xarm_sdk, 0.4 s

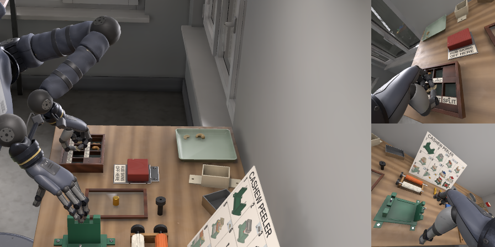R 503 -404 215, 0 0 -100, 100 0 0, 96, tips 15 -12 123, 21 106 124, 4 106 125, -13 107 122, -28 104 102. L 344 80 38, 0 0 -100, -67 -74 0, 0, tips 17 -35 106, 19 -56 108, 7 -43 68, -10 -41 61, -22 -40 56. Base. Camera 988 -1451 1121, -17 85 -51, 97 23 6
right.set_servo_cartesian([503.0, -403.6, 214.7, -179.9, 0.2, 90.0])
right.set_gripper_position(850)
right.move_thumb(15.0, -12.0, 123.1)
right.move_index(21.1, 105.6, 124.2)
right.move_middle(4.0, 106.3, 125.3)
right.move_ring(-12.5, 106.7, 121.6)
right.move_little(-28.1, 104.4, 102.2)
left.set_servo_cartesian([343.9, 79.8, 37.5, 179.8, 0.0, -42.3])
left.set_gripper_position(3)
left.move_thumb(17.4, -34.5, 105.7)
left.move_index(19.1, -56.3, 108.0)
left.move_middle(6.7, -43.3, 68.4)
left.move_ring(-10.3, -41.0, 60.8)
left.move_little(-21.6, -39.6, 55.6)
base.move(0.0, 0.0, 0.0)

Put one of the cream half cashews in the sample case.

right.set_servo_cartesian([503.1, -403.5, 214.7, -179.9, 0.2, 90.0])
left.set_servo_cartesian([344.0, 79.7, 30.4, 179.8, 0.0, -42.3])
left.set_gripper_position(5)
left.move_thumb(17.4, -34.4, 105.4)
left.move_index(19.5, -53.8, 106.6)
left.move_middle(6.6, -43.3, 69.0)
left.move_ring(-10.5, -41.3, 61.0)
left.move_little(-21.2, -39.5, 55.5)
